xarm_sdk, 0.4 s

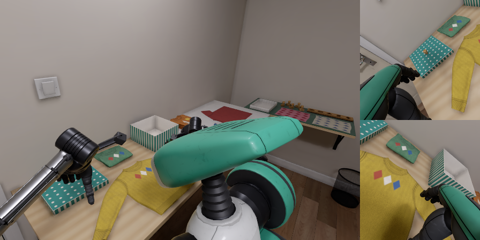R 521 -232 114, 0 0 -100, 100 0 0, 96, tips 15 -12 123, 21 106 124, 4 106 125, -13 107 122, -28 104 102. L 445 192 236, 0 0 -100, -100 0 0, 96, tips 15 12 123, 21 -106 124, 4 -106 125, -13 -107 122, -28 -104 102. Base. Camera -38 296 648, 65 -65 -41, -69 -72 5
right.set_servo_cartesian([521.0, -231.8, 113.9, -179.9, 0.3, 90.0])
right.set_gripper_position(850)
right.move_thumb(14.9, -12.0, 123.1)
right.move_index(21.1, 105.6, 124.3)
right.move_middle(3.9, 106.3, 125.3)
right.move_ring(-12.6, 106.7, 121.6)
right.move_little(-28.1, 104.3, 102.2)
left.set_servo_cartesian([445.2, 192.3, 236.0, 179.9, -0.2, -90.0])
left.set_gripper_position(850)
left.move_thumb(15.1, 12.0, 123.1)
left.move_index(21.1, -105.7, 124.2)
left.move_middle(4.0, -106.2, 125.3)
left.move_ring(-12.5, -106.9, 121.5)
left.move_little(-28.1, -104.4, 102.2)
base.move(0.0, 0.0, 0.0)

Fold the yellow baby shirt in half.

right.set_servo_cartesian([520.5, -234.6, 113.5, -180.0, 0.0, 90.0])
left.set_servo_cartesian([444.9, 188.9, 236.6, 180.0, 0.0, -90.0])
base.move(-9.0, -70.0, 2.8)
